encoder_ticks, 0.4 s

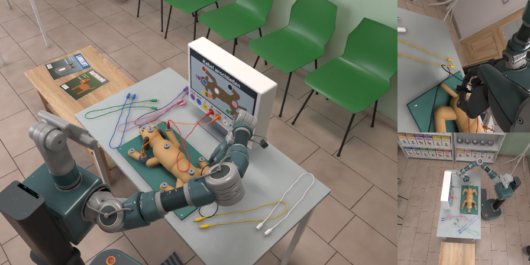R joints 125 51 -136 80 -42 112 5, 448 -307 144, -6 35 -93, -99 -14 1, 1, tips 18 34 106, 21 57 107, 6 45 62, -11 43 56, -22 42 51. Torso joints 575. Base. Camera -258 -639 1209, 58 34 -74, 51 -86 0
3469,2629,504,2958,1574,3327,2105,1,18,34,106,21,57,107,6,45,62,-11,43,56,-22,42,51,575,0,0,2048

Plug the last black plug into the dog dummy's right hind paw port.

3409,2666,589,2997,1717,3203,2240,0,21,48,99,21,44,100,6,45,63,-11,43,55,-22,42,51,576,0,0,2048
